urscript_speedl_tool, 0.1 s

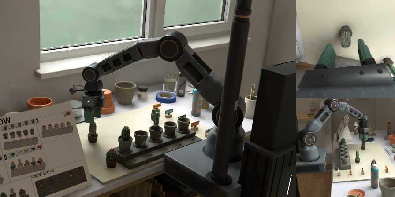R -174 725 1669, 0 100 0, 31 0 95, 54. Base. Camera 846, 2 35 94, 100 -7 0

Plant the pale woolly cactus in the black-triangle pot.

speedl(in_tool([-0.003, -0.001, 0.089, 0.00, 0.00, 0.00]), a=5)
rq_move(109)
set_base([0.000, 0.000, 0.00])
